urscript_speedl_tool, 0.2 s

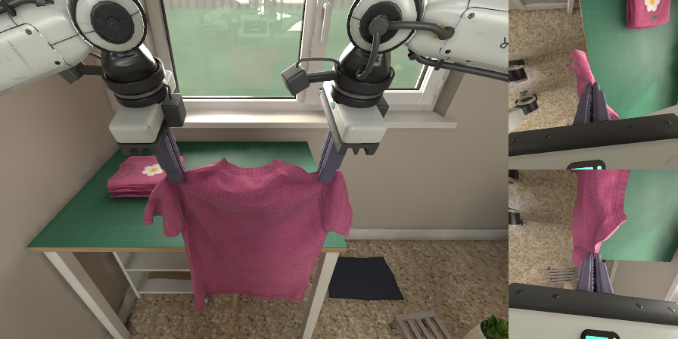R 130 255 352, 0 96 27, 0 -27 96, 2. L -144 255 353, 0 96 27, -1 -27 96, 2. Base. Head 0 35. Camera 1323, 0 57 82, 100 0 0

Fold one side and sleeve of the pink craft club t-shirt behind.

speedl(in_tool([0.002, -0.031, 0.146, 0.62, 0.00, 0.00]), a=5) # right
rq_move(255) # right
speedl(in_tool([0.008, -0.030, 0.146, 0.62, 0.00, 0.00]), a=5) # left
rq_move(255) # left
set_base([0.000, 0.000, 0.00])
set_head([0.00, 0.00])
